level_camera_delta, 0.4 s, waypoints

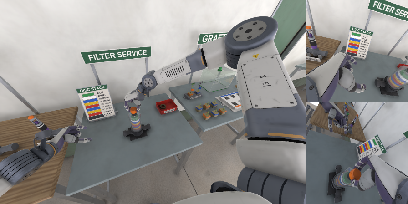R -113 417 417, 0 100 -1, -97 0 23, 29, tips 14 24 124, 24 68 126, 6 68 125, -10 41 57, -22 41 52. L -338 457 288, 59 64 49, 63 1 -77, 49, tips 15 -3 124, 15 -90 126, 6 -43 74, -10 -40 66, -21 -39 60. Base. Camera 650, 0 65 76, 100 0 0

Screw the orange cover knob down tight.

R500500498500529499485t504522494i499491498m500491497r499502499l500500500 L500501500500500500499t500500500m500501499r500500500l500500500
